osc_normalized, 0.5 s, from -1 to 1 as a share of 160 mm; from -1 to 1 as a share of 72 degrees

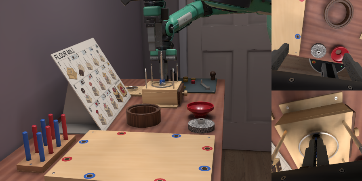R 574 -95 902, 0 20 -98, -100 1 0, 3. L 530 279 1098, 0 0 -100, 0 -100 0, 110. Base. Camera 317 1379 1253, 24 -93 -26, -97 -24 -6

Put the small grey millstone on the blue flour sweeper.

[-0.002, -0.005, 0.041, -0.005, 0.002, 0.004, 0.39, -0.019, -0.005, -0.035, 0.001, 0.005, 0.021, -0.89, 0.000, 0.000, 0.000]
